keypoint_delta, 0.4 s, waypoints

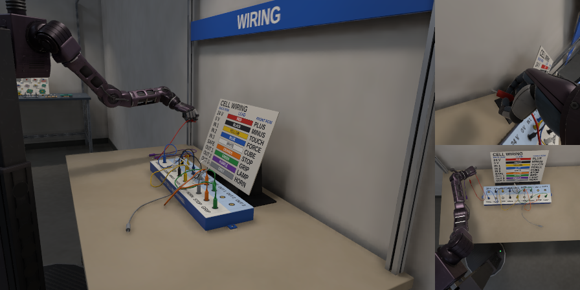R -109 280 1526, 37 93 3, 83 -32 -46, 2, tips 14 27 90, 15 47 91, 6 38 53, -9 35 47, -18 35 43. Base. Camera 481, 1 25 97, 100 -3 0

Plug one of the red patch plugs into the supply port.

R488518491504493428499493447t501508496i502493495m500500500r500500500l501499500 B500500500
